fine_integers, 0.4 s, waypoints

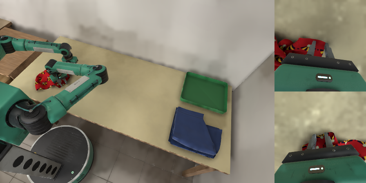R 448 21 13, 0 0 -100, -85 52 0, 30. L 622 43 13, 0 2 -100, 25 -97 -2, 32. Base. Camera -29 -741 1006, 53 16 -84, 34 -94 4
44769,2068,1322,15293,-27396,-39,2950,62226,4260,1345,-31001,-3988,-9,3211,0,0,0

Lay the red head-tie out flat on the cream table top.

44762,2086,1044,15289,-27387,-45,2151,62222,4353,1027,-30919,-3977,-22,2618,2,-1,0
